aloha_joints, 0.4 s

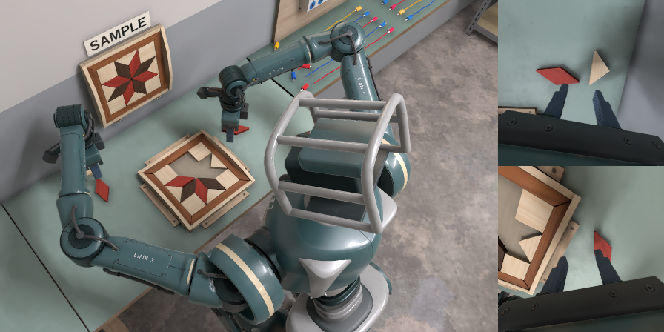R joints 118 29 -115 104 -68 75 24, 431 -100 51, 0 -1 -100, 68 -73 0, 46. L joints 94 37 -86 67 -89 97 109, 576 267 52, 0 0 -100, 98 -19 0, 43. Torso joints 253. Base. Camera -122 422 1051, 36 -40 -84, -67 -74 6
[1.637, 0.648, -1.509, 1.172, -1.557, 1.685, 1.904, 0.39, 2.058, 0.498, -2.005, 1.819, -1.192, 1.308, 0.426, 0.42, 0.253, 0.000, 0.000, 0.000]

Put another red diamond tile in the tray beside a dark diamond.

[1.623, 0.586, -1.519, 0.947, -1.581, 1.659, 1.851, 0.39, 2.047, 0.572, -2.050, 1.783, -1.212, 1.305, 0.490, 0.42, 0.253, 0.000, 0.000, 0.000]
